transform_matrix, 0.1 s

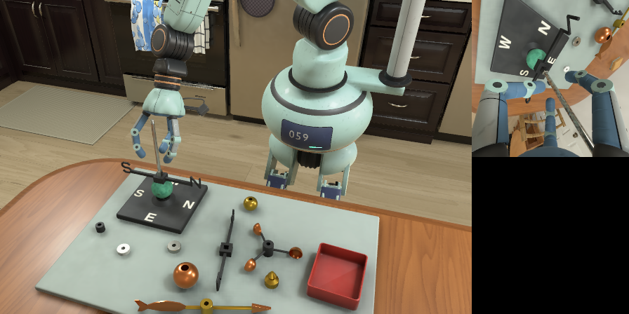R 388 -286 162, 48 0 -87, 87 0 48, 43, tips 0 -17 133, 31 18 147, -31 18 147. Base. Camera 1069 143 720, -76 -27 -59, -33 94 -1
matrix: -0.005 0.875 0.485 0.388 1.000 0.005 0.001 -0.286 -0.001 0.485 -0.875 0.162; gripper: 0.043; thumb: 0.000 -0.017 0.133; index: 0.031 0.018 0.147; middle: -0.031 0.018 0.147
base: 0.000 0.000 0.000

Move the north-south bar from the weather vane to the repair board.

matrix: 0.004 0.878 0.479 0.388 1.000 -0.001 -0.007 -0.286 -0.005 0.479 -0.878 0.121
